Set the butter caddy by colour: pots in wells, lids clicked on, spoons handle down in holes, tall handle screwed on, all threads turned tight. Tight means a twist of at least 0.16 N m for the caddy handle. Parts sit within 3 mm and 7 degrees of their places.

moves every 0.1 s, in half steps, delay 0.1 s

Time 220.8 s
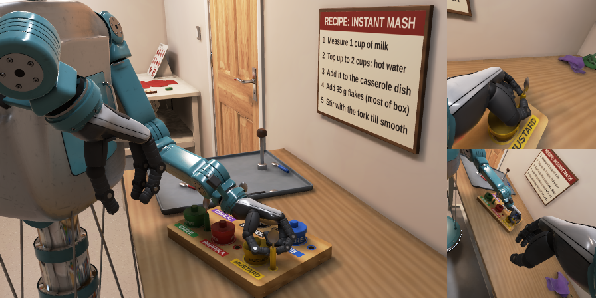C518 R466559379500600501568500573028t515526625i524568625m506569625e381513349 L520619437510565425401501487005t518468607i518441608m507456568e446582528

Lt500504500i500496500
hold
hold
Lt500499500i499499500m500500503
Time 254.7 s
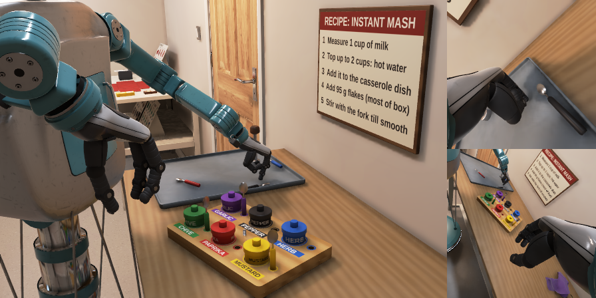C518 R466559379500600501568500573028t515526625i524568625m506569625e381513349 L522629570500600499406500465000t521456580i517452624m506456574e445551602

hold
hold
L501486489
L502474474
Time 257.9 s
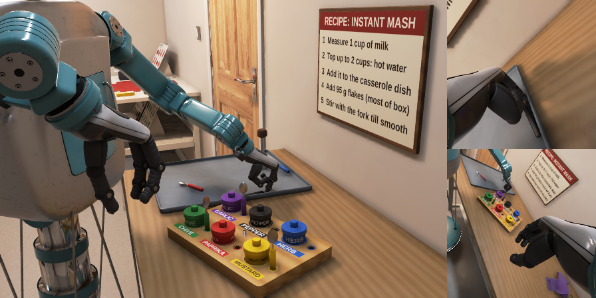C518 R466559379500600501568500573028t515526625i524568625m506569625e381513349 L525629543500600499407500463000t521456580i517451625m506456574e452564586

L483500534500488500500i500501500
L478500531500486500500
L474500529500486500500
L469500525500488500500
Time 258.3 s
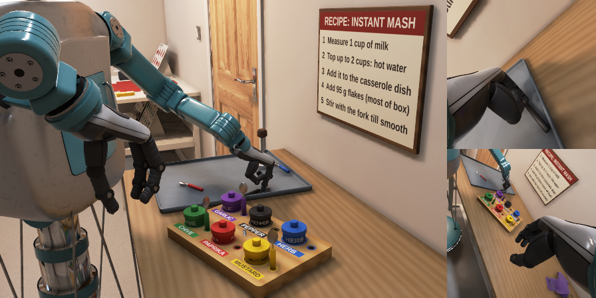C518 R466559379500600501568500573028t515526625i524568625m506569625e381513349 L520629550500600499411500454000t521456580i517452625m506456574e448563590

L468500520500488500500e487490518
L467500517500486500500
L464502513502486501500
L462502508502486501500
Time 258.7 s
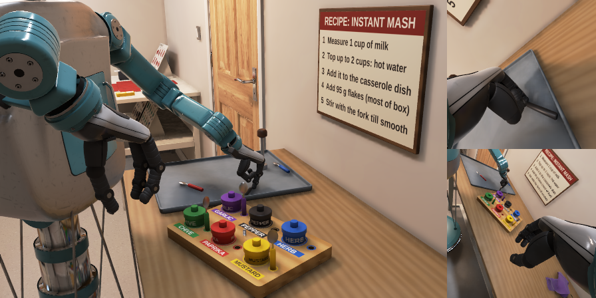C518 R466559379500600501568500573028t515526625i524568625m506569625e381513349 L514629553500600499415500447000t521456580i517452625m506456574e445561594

L462500501499488502500
L463500497500488500500
L464500495500486500500
L462502490499486502500
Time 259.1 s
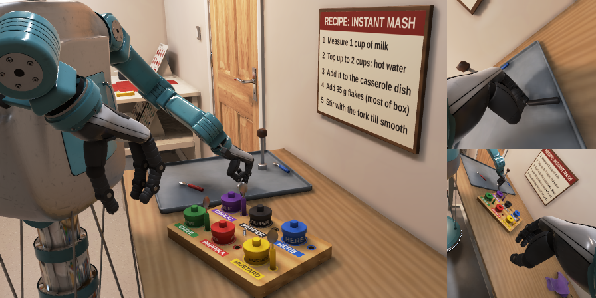C518 R466559379500600501568500573028t515526625i524568625m506569625e381513349 L506629554500600499421500439000t521456580i517452625m506456574e441562595

L466500483500488500500
L471498483502490501500
L484490492502494501500
L496480498
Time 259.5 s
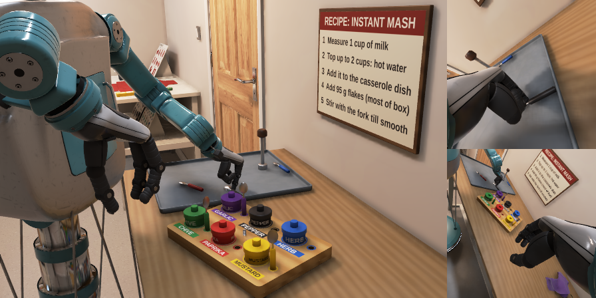C518 R466559379500600501568500573028t515526625i524568625m506569625e381513349 L499628551500600500426500433000t521456580i517452625m506456574e439565593

L502466501
L502454501e512482513
L500448500e513480513
L498450499e511484510
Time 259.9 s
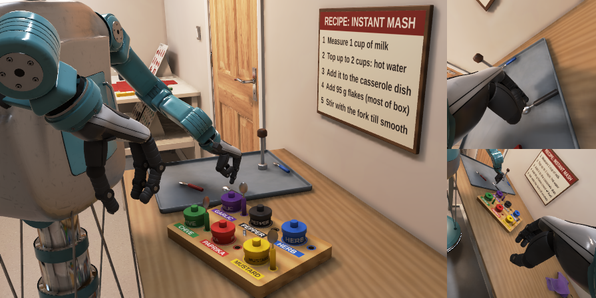C518 R466559379500600501568500573028t515526625i524568625m506569625e381513349 L499621551500600500426500433000t521456580i517452625m506456574e441562595

L498470499e504490504
Le502496501
hold
hold
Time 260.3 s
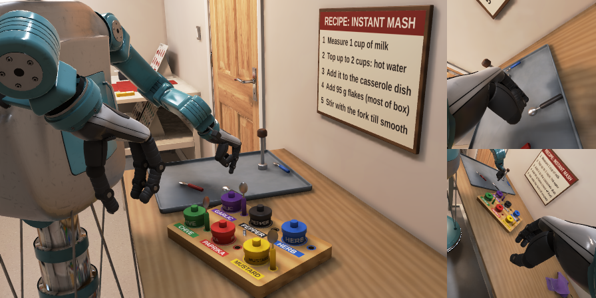C518 R466559379500600501568500573028t515526625i524568625m506569625e381513349 L499615551500600500426500433000t521456580i517452625m506456574e442560596

hold
Lt500500507i499491502
Lt498509529i498473504
Lt496533542i498460503
Lt495551533i499455497
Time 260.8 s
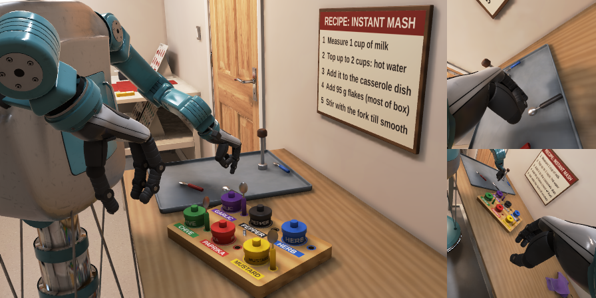C518 R466559379500600501568500573028t515526625i524568625m506569625e381513349 L499616551500600500426500433009t519465610i515426629m506456574e442560596

Lt496544514
Lt498526500i500483496
Lt499511497
hold
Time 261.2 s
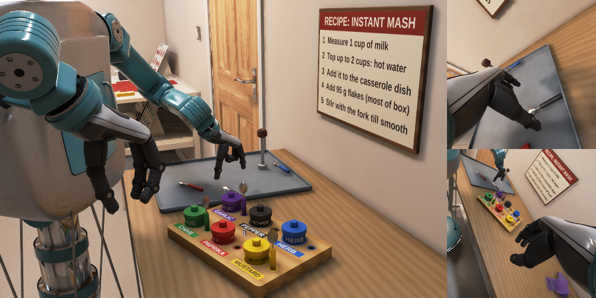C518 R466559379500600501568500573028t515526625i524568625m506569625e381513349 L499616551500600500426500433070t515510624i515395624m506456574e442560596

hold
L501498498496500496500t500498501i500503501
L500498496490502493500t500495501
L500498496489502490500i500504501
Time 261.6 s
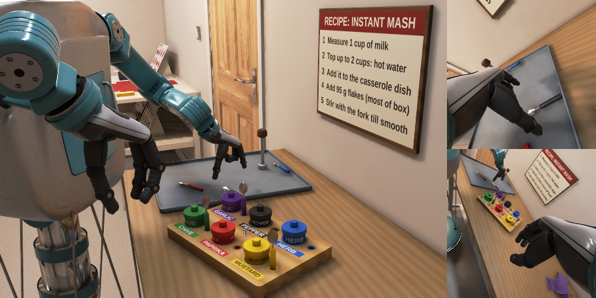C518 R466559379500600501568500573028t515526625i524568625m506569625e381513349 L499615550502600498426500433070t515511623i515396624m506456574e441559597

L500500496489502490500t500495501i500506501
L501502494489502490500t500495502i500507502
L503504495489502490500t500497500i500503500
L502504496491502491500t500498500i500502500
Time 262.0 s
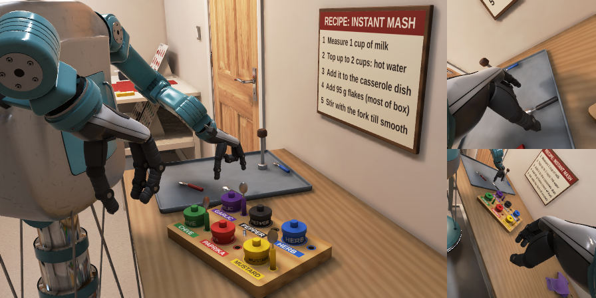C518 R466559379500600501568500573028t515526625i524568625m506569625e381513349 L500615549509599489425500434060t515504625i515403626m506456574e438558600

L502504496491502491500t500494501i500506501m500500498
L500506496489502490500t500498500i500502500m501500500
L500506496489504490500t500498499i500502499m500500501
L501506498489504490500t500500499i500500499m500500501
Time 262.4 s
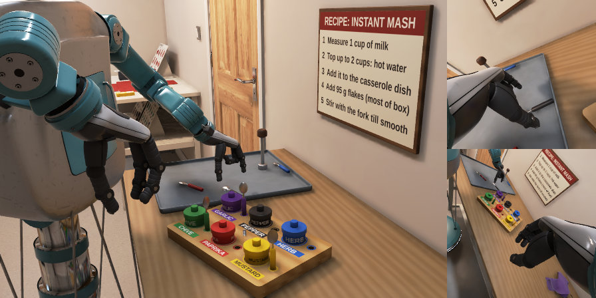C518 R466559379500600501568500573028t515526625i524568625m506569625e381513349 L500617547516597481423500436053t515500625i515407626m507457574e435556602

L501506498488502492500t500498499i500503499
L499506497488502492500t500496498i500505496
L499506497489502490500t500495496i500505494
L501506498489502490500t500494493i500504492
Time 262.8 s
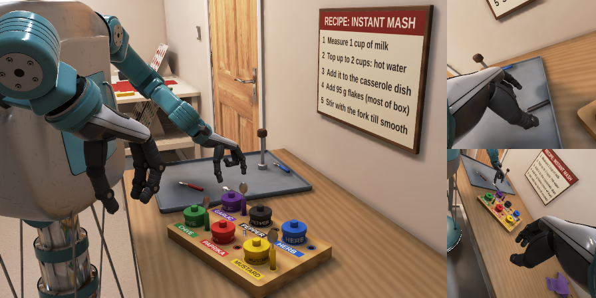C518 R466559379500600501568500573028t515526625i524568625m506569625e381513349 L501618547521594474422500437047t515497623i515412623m506456574e433554604

L501508498489502490500t500496493i500504492
L501508498488504492500t500495492i500504493
L501508498488504492500t500497498i500502500
L500508500489502490500t500493498i500505500m500500498
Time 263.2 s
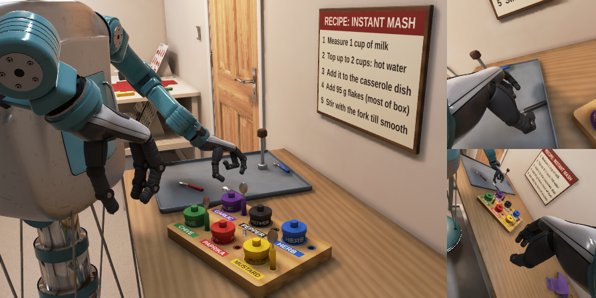C518 R466559379500600501568500573028t515526625i524568625m506569625e381513349 L501619546526590465421499439037t515490614i515418613m506456574e430552605

L498508499489502490500t501495493i501504494m499500500
L498508499488502492500m500500501
L500510500490502493500t500499494i500501495m500500501
L500510500488502492500t500497498i500503499e494496504
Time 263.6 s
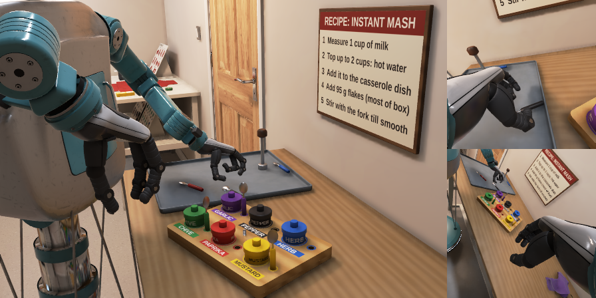C518 R466559379500600501568500573028t515526625i524568625m506569625e381513349 L501621546531585458420499440030t516484608i516423608m506457574e427552606

L500508500488502492500t500496499i500505500e491496504
L499508502489502490500t501495500i501505500
L499508502489504490500t501496500i501505500
L499510502488504492500t501497500i501505500
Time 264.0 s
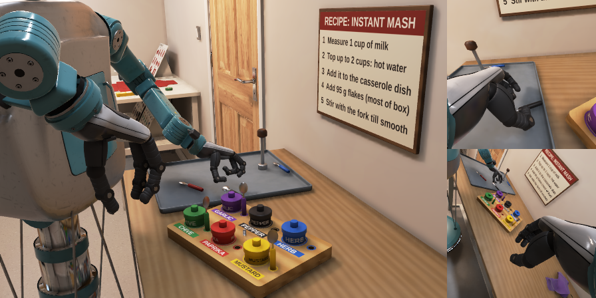C518 R466559379500600501568500573028t515526625i524568625m506569625e381513349 L501622545535579451419500442023t516480607i517428608m506457574e425552606

L500510500488502492500t500495500i500505500
L500510500488502492500t500498500i500501500
L497510501488502492500t500499499i501504499m500500498e471516490
L499514502490502493500t500498500i500504500m500499500e467522486
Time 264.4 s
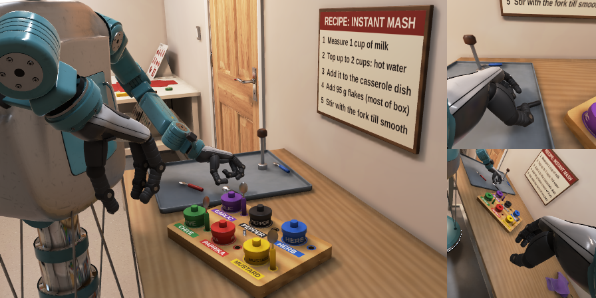C518 R466559379500600501568500573028t515526625i524568625m506569625e381513349 L501624545539573443418500443016t517476607i517432608m506457574e420554605

L499520502t500497500i500503500m500500501e471526483
L500514500496500498500t501496500m500500501e484518487
L500504500498500499500t500498500
Lt501498499i501504499m500500499
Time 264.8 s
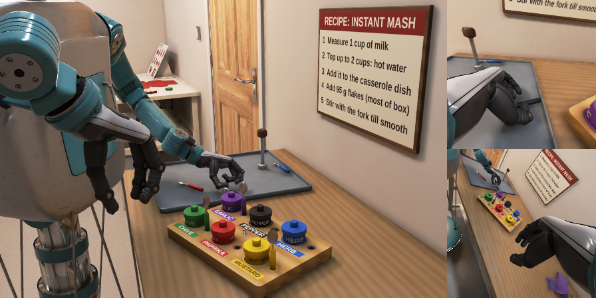C518 R466559379500600501568500573028t515526625i524568625m506569625e381513349 L501627545540569440417499444011t517472606i518435608m506456574e416558603

L500500500t500499500i500501500m500500501
Lt500499499i500502499m500500499
Lt500499500i500499500m500500501
hold
Lt500500501
hold
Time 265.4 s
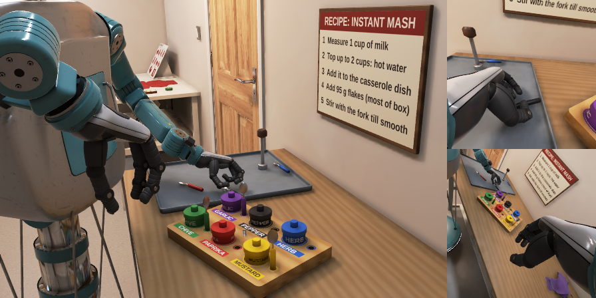C518 R466559379500600501568500573028t515526625i524568625m506569625e381513349 L501627545540569440417500444009t517470606i518436607m506457575e416558603

hold
L500518500e486518484
L499536502e474534471
L497536501
L497524501
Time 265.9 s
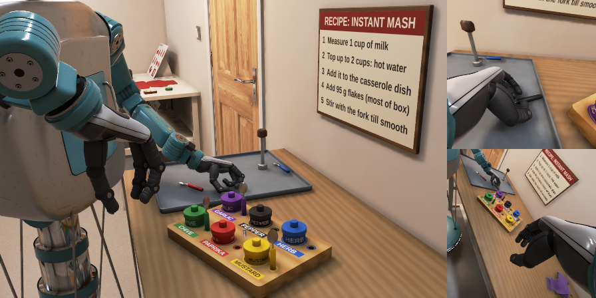C518 R466559379500600501568500573028t515526625i524568625m506569625e381513349 L501632545540569440417500444009t517470607i518436607m506457575e413563599

L500512500
hold
hold
Lt500497500i500502501
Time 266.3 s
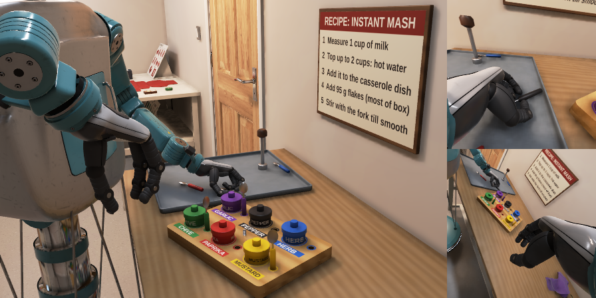C518 R466559379500600501568500573028t515526625i524568625m506569625e381513349 L501633546540569440417500444009t518470606i518436607m506457575e412564598

Lt500495500i500504501
Li500505500
Li500505500
Li500505500
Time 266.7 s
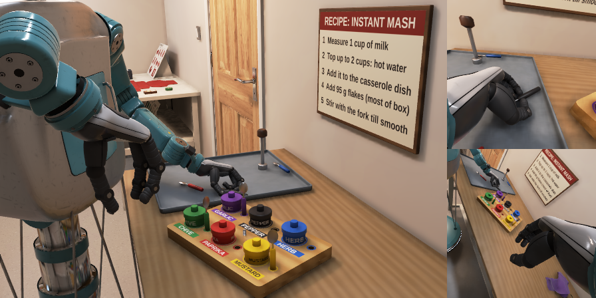C518 R466559379500600501568500573028t515526625i524568625m506569625e381513349 L501633546540569440417500444003t518466607i518441608m506457575e412564598

Lt499501499i500501499m500500499
Lt500497497i501504497m500500497
Lt500493496i501506496
Lt501493497m500500497
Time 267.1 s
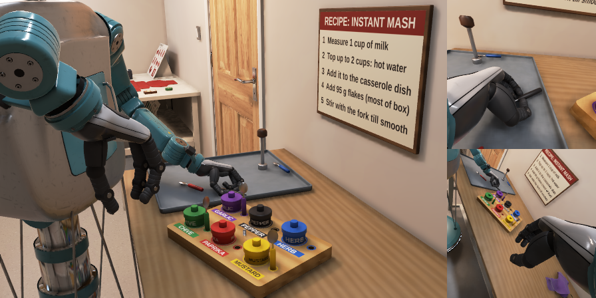C518 R466559379500600501568500573028t515526625i524568625m506569625e381513349 L501634546540569440417500444002t518466605i519442607m506456573e412564598

Lt501492497i502507497m500500497
Li501507497m500500497
Lm500500497
Lm500500497
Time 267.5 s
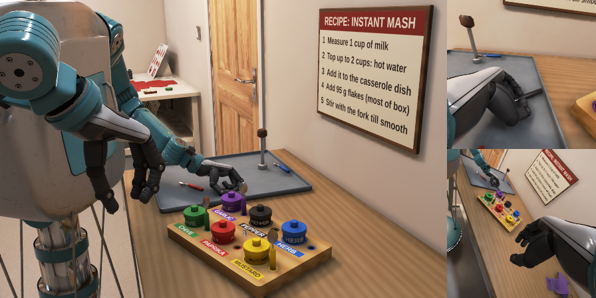C518 R466559379500600501568500573028t515526625i524568625m506569625e381513349 L501634546540569440417500444002t518466606i519443607m506455569e412564598

hold
Lm500500497
L501496498502502501500
L510468498509506505500m500500497
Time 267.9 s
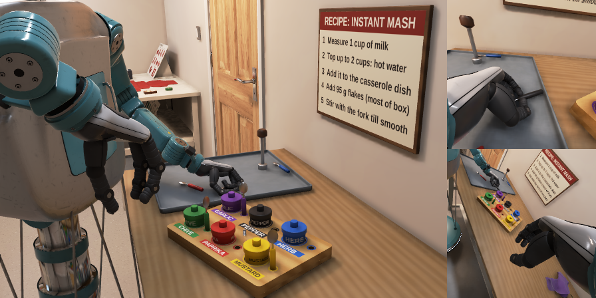C518 R466559379500600501568500573028t515526625i524568625m506569625e381513349 L501633545540570440417500445001t518465605i518443607m506455566e413563598

L527438496516510508500t501494498m500500497
L556428488526516515500t501493497i501508496
L581434485536520522500i502508496
L596444483542522523500
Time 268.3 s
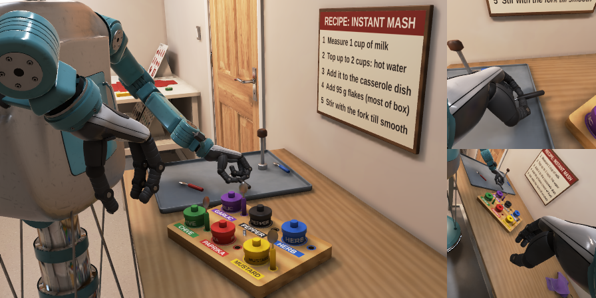C518 R466559379500600501568500573028t515526625i524568625m506569625e381513349 L514619543524585454411501455000t518465605i519443608m506455563e433552605

L599454476545522523500
L603460465546524521500
L608462454546526519500
L604464436550526516500
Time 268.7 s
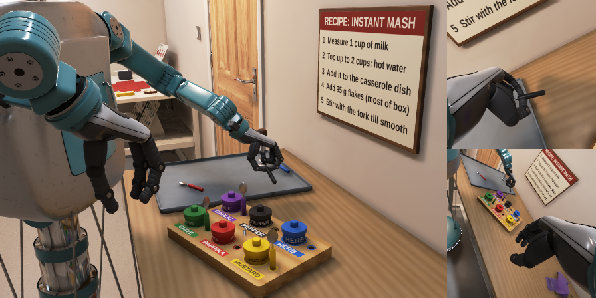C518 R466559380500600500568500573028t515526625i524568625m506569625e381513349 L532613538507597479405500469000t518465605i520443608m506455563e455555593

L593468417551526515500
L568474400551526510500
L540480386552526508500
L506486377554526505500
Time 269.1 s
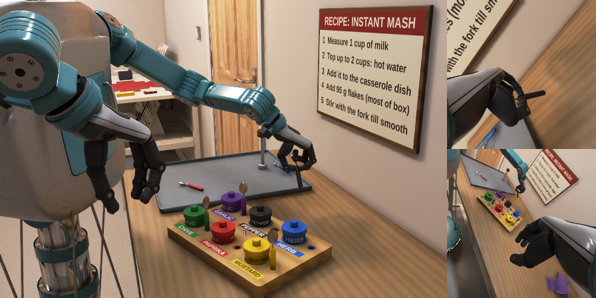C518 R466559379500600500568500573028t515526625i524568625m506569625e381513349 L546608519497599516401499488000t518465605i520443608m506455563e476557565

L477492376553526502500e541492370
L455500381552526499500e522494377
L440504387550526498500t502494498e505500379
L432510394551526497500i500507496e491504381
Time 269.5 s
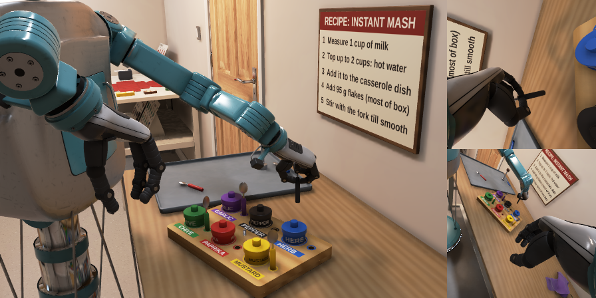C518 R466559379500600500568500573028t515526625i524568625m506569625e381513349 L538607495504585552400500507000t518465605i520443608m506455563e481556538

L430514404549524496500i500508496
L441518426538518495500i501507496
L459524452524512497500
L480522478513508497500t502492497i502508495
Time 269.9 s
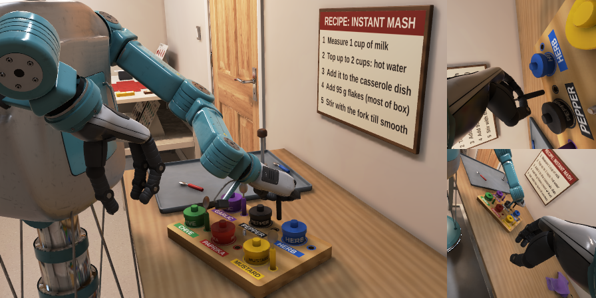C518 R466559379500600501568500573028t515526625i524568625m506569625e381513349 L525610480516566573402500521001t518465606i519443608m506455563e475557518

L493512492t501495498i500506496
L498504499t501498500i500504498
hold
hold
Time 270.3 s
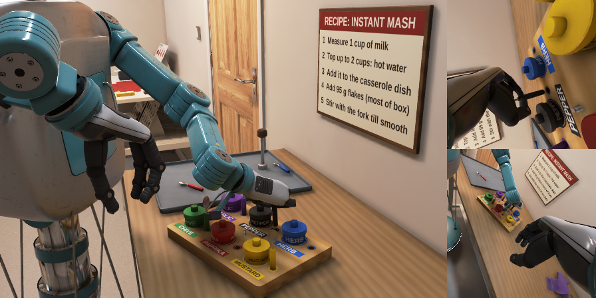C518 R466559379500600501568500573028t515526625i524568625m506569625e381513349 L525611479517565574403500523001t518466606i518443608m506455563e474558517

Lt501497499
hold
hold
L501502498499500506500
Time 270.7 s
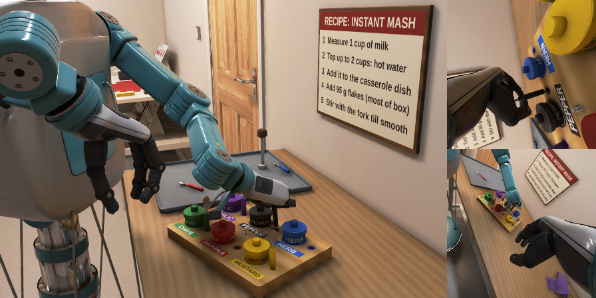C518 R466559379500600501568500573028t515526625i524568625m506569625e381513349 L525611479517566574403500522001t519466606i519443608m506455563e474558517

L502504496501500512500
L502506496500500509500
L501510498
L499512502
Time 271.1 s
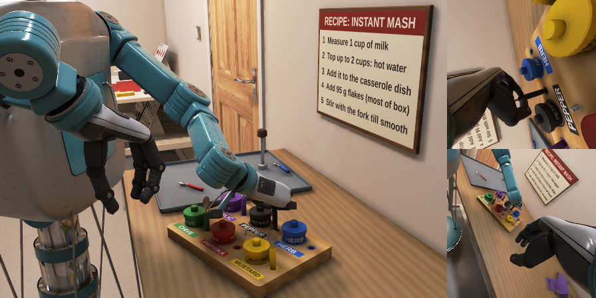C518 R466559379500600501568500573028t515526625i524568625m506569625e381513349 L525613479513566574403495522001t519466606i519443608m506455563e474558516

L499512502
L500514500
L500516500
L500516500
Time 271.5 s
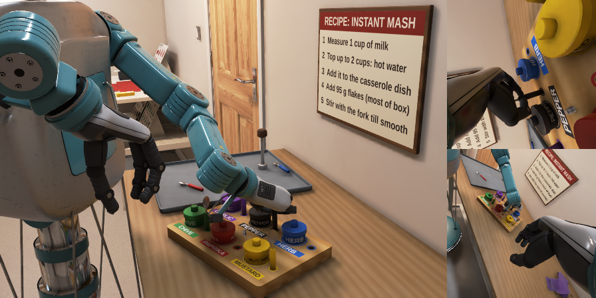C518 R466559379500600501568500573028t515526625i524568625m506569625e381513349 L525616479513566574403495522001t519466606i519443608m506455563e473559515

L500516500
hold
hold
L500500500
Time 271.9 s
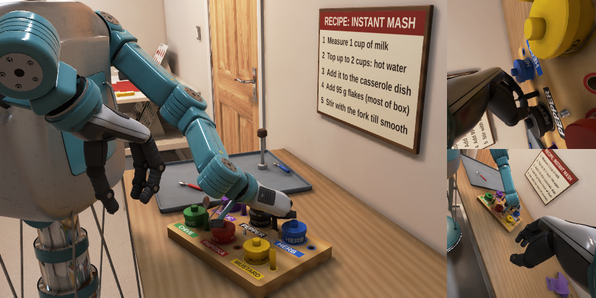C518 R466559379500600501568500573028t515526625i524568625m506569625e381513349 L525618479513566574403495522001t519466606i519443608m506455563e472559514

hold
Li500503498
Lt500499500i500501500
Lt500501500i500499500
Lt500502500i500499500
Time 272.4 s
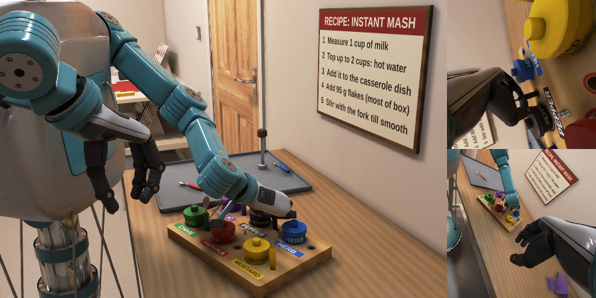C518 R466559379500600501568500573028t515526625i524568625m506569625e381513349 L525618479513566574403495522002t519466607i518443609m506455563e472559514

Lt500502500i500498499
Lt500503500i500497500
Lt500504500i499495500m500500501
Lt499501500m500501505
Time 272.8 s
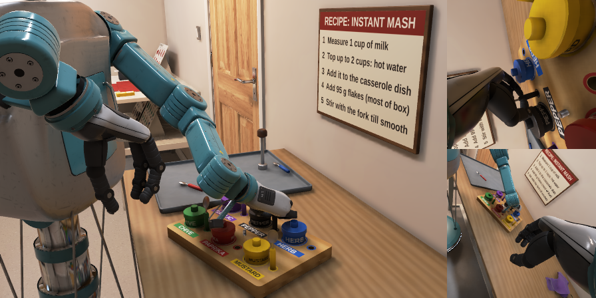C518 R466559379500600501568500573028t515526625i524568625m506569625e381513349 L525618479513566574403495522007t519469607i518440608m506455563e472559514

Lm500500506
Lm500500506
L499496497m500500506
L497478483495500502500m500501504
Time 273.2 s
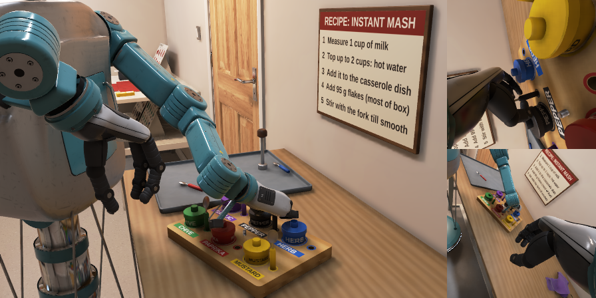C518 R466559379500600501568500573028t515526625i524568625m506569625e381513349 L525618479513566574403495522008t518470607i518437608m506456570e472559514

L496458469485500504500m500501503
L498438481468498506500m500500502e539474547
L501424503452498507500e552472591
L505404525447498507500e546476613
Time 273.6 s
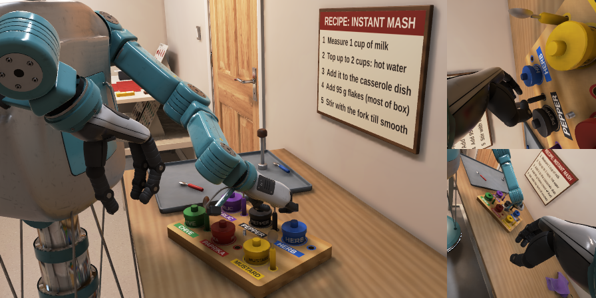C518 R466559379500600501568499573028t515526625i524568625m506569625e381513349 L524608474511578562403496523008t518469607i518436608m506457574e479555524

L504386540451498509500e533478613
L508384560456498507500e521478614
L511398580462498508500e508478618
L515430604467498508500e489486629
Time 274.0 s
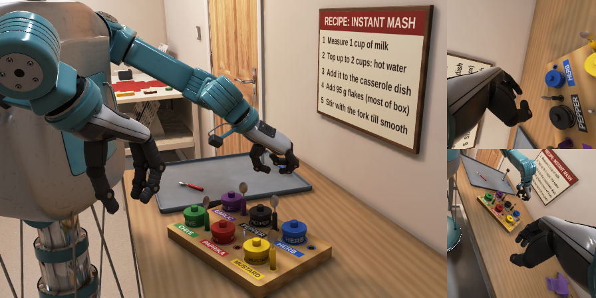C518 R466559379500600501568499573028t515526625i524568625m506569625e381513349 L525586483506595531403499523008t518469607i518436608m506456574e484550548

L517464618470498507500e469492637
L515512613472498506500e447510628
L512554596473498504500e434522608
L508572564479498503500
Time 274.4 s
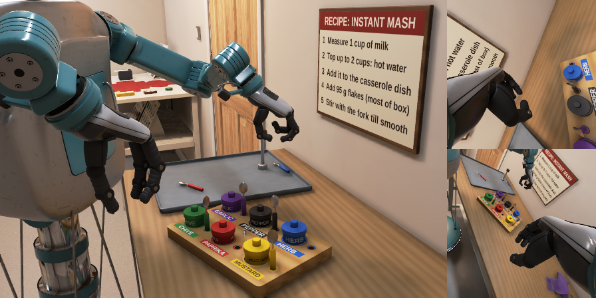C518 R466559380500600501568499573028t515526625i524568625m506569625e381513349 L529585507501600507403499523008t518469607i518436608m506456574e475552575

L503564533486498502500
L501540512493500501500
L501518503
hold
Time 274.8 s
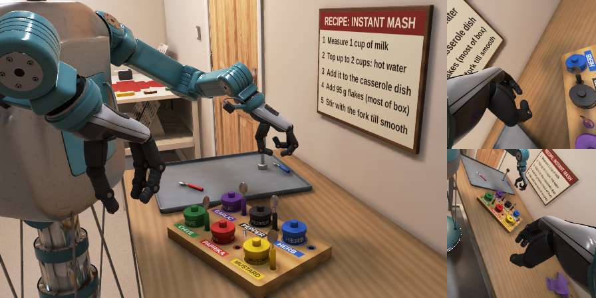C518 R466559379500600501568500573028t515526625i524568625m506569625e381513349 L529594511500600500403500522008t518469607i518436608m506456574e469554580

hold
hold
Lt500502503i499497504
Lt501511512i498486513
Lt501527517i496471516
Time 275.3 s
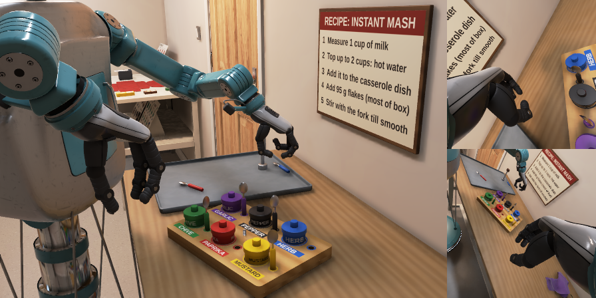C518 R466559379500600501568500573028t515526625i524568625m506569625e381513349 L530594511500600500403500522020t518477615i516426619m506456574e469554580

Lt500532513i499468510
Lt498529504i501476501
Lt497517499i501488498
hold
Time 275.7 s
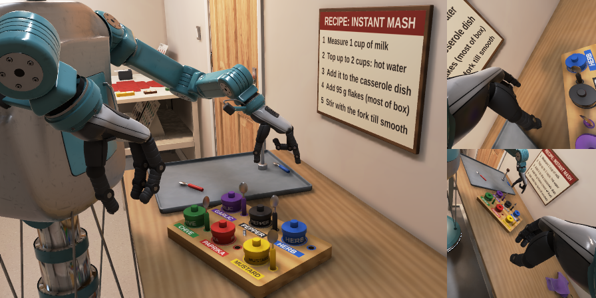C518 R466559379500600501568500573028t515526625i524568625m506569625e381513349 L530594511500600500403500522067t517509624i515397624m506456574e469554580

Lt498504499
Li500499500
Lt500501500
hold
L499500502t500497501i500503501
L502494519503496499500t500497501
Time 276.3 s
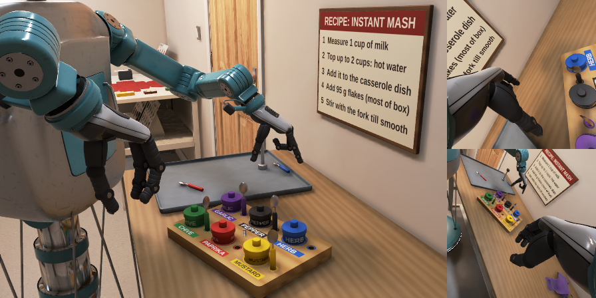C518 R466559379500600501568500573028t515526625i524568625m506569625e381513349 L530594511500600500403500522072t515513623i515394624m506456574e469554580

L505488538505492498500t500499500i500501500
L507488553510490498500t500497501i500503501
L506492559510488498500t500496501i500505501
L508496560510488498500t500496501i500506501
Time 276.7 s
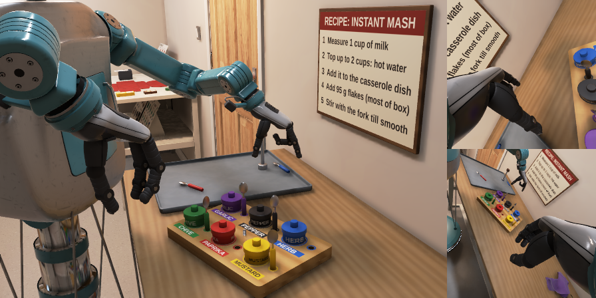C518 R466559379500600501568500573028t515526625i524568625m506569625e381513349 L531592521501600506401500516066t515508624i515399625m506456574e468552585

L508498560509488500500t500493502i500507502m500500498
L508500560511490501500t500497500i500503500m499500500
L506502559512490499500t500497499i500503499m500500501
L508504560510488498500i500500499m500500501
